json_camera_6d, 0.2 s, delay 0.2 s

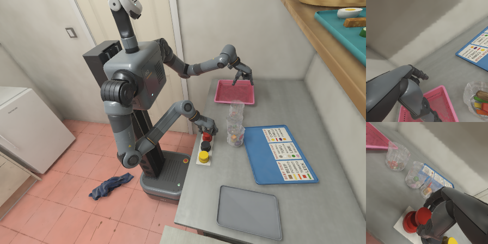R 138 57 934, 13 71 69, 98 3 -22, 44, tips 18 15 124, 26 76 124, 6 75 125, -14 43 56. L 382 -248 1046, 13 71 69, -99 4 15, 69, tips 17 13 122, 29 -101 125, 6 -44 75, -13 -40 66. Base. Camera 780, -13 -71 -69
{"right": {"position": [0.138, 0.057, 0.934], "rotation": [0.176, -0.702, 0.690, 0.975, 0.029, -0.219], "gripper": 0.044, "thumb": [0.018, 0.015, 0.124], "index": [0.026, 0.076, 0.124], "middle": [0.006, 0.075, 0.125], "ring": [-0.014, 0.043, 0.056]}, "left": {"position": [0.382, -0.248, 1.046], "rotation": [-0.081, 0.700, -0.710, -0.988, 0.036, 0.148], "gripper": 0.069, "thumb": [0.017, 0.013, 0.122], "index": [0.029, -0.101, 0.125], "middle": [0.006, -0.044, 0.075], "ring": [-0.013, -0.040, 0.066]}, "base": [0.000, 0.000, 0.000]}

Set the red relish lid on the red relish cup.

{"right": {"position": [0.140, 0.063, 0.953], "rotation": [0.178, -0.704, 0.688, 0.975, 0.031, -0.221], "gripper": 0.029, "thumb": [0.017, 0.024, 0.123], "index": [0.026, 0.072, 0.124], "middle": [0.006, 0.070, 0.124], "ring": [-0.013, 0.043, 0.056]}, "left": {"position": [0.382, -0.248, 1.046], "rotation": [-0.081, 0.699, -0.710, -0.988, 0.036, 0.148], "gripper": 0.069, "thumb": [0.017, 0.013, 0.122], "index": [0.029, -0.105, 0.124], "middle": [0.006, -0.044, 0.075], "ring": [-0.013, -0.040, 0.066]}, "base": [0.000, 0.000, 0.000]}
